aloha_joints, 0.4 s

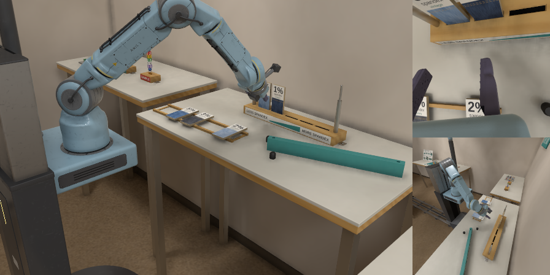R joints 51 45 26 99 59 25 73, 639 -248 122, 70 24 -68, 17 -97 -17, 66. Torso joints 575. Base. Camera -458 -1183 616, 60 68 -41, 75 -66 0
[0.885, 0.786, 0.449, 1.728, 1.028, 0.442, 1.270, 0.91, 0.575, 0.000, 0.000, 0.000]

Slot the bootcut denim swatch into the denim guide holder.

[0.607, 0.736, 0.054, 1.677, 0.544, 0.765, 1.671, 0.91, 0.575, 0.000, 0.000, 0.000]
